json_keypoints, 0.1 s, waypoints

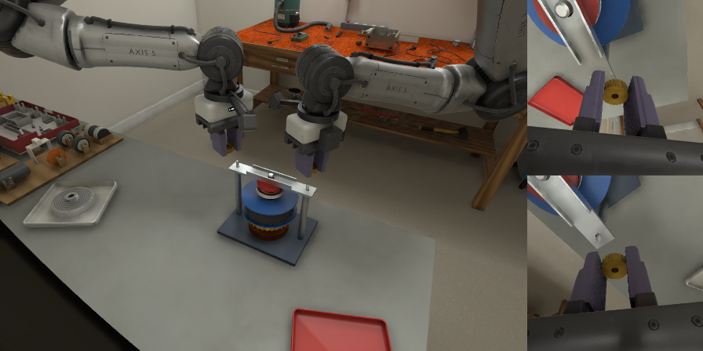R 135 -66 207, 0 0 -100, 98 -20 0, 23. L 68 89 195, 0 0 -100, -95 31 0, 23. Base. Camera 494 321 531, -62 -50 -61, -64 77 2
{"right": {"points": [135.3, -66.0, 326.9, 114.3, -61.3, 206.9, 156.5, -70.0, 206.9]}, "left": {"points": [67.6, 88.3, 315.1, 47.4, 95.4, 195.1, 88.2, 81.9, 195.2]}, "base": [0.0, 0.0, 0.000]}

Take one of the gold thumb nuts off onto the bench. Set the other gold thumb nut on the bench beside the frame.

{"right": {"points": [144.7, -73.9, 319.2, 134.9, -70.8, 199.2, 154.0, -76.6, 199.2]}, "left": {"points": [53.1, 84.2, 310.5, 44.2, 88.2, 190.5, 62.6, 80.3, 190.5]}, "base": [0.3, 0.1, -0.001]}
